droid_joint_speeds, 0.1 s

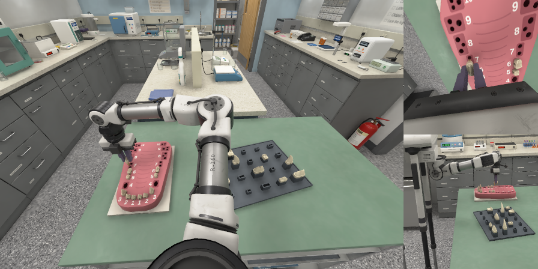R joints 16 104 -97 98 103 -82 80, 681 282 106, -1 0 -100, 0 -100 0, 15. Torso joints 671. Base. Head -3 42. Camera 253 -5 609, 74 -5 -67, -6 -100 0

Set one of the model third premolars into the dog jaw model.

[0.01, -0.07, -0.09, 0.09, -0.18, 0.11, 0.10, 1.00, 0.001, 0.000, 0.000, 0.00, 0.00, 0.00]
